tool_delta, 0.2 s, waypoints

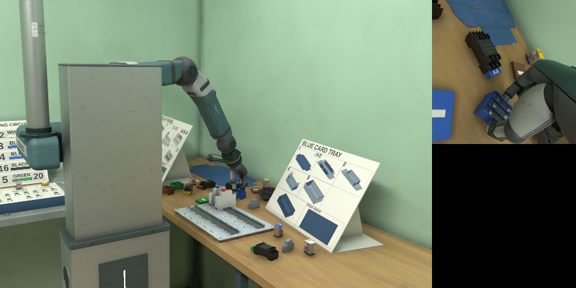R 104 531 1738, 3 99 -12, 58 8 81, 20, tips 15 22 124, 15 70 125, 7 43 69. Base. Camera 556, 0 19 98, 100 -2 0

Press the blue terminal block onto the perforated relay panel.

R501500500496481475485t500504499i500497499m500500501
